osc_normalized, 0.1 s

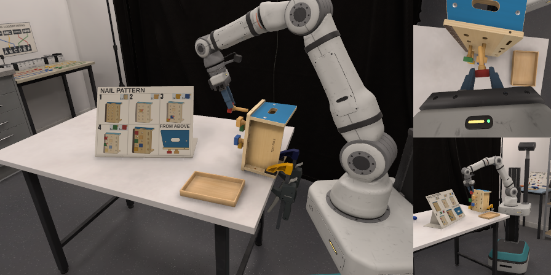R 387 -361 233, -36 14 -92, 26 96 4, 32. Base. Camera 493 645 570, -1 -91 -43, -100 3 -4

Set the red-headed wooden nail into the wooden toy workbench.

[-0.052, -0.066, -0.015, -0.016, 0.024, -0.092, 0.60, 0.000, 0.000, 0.000]
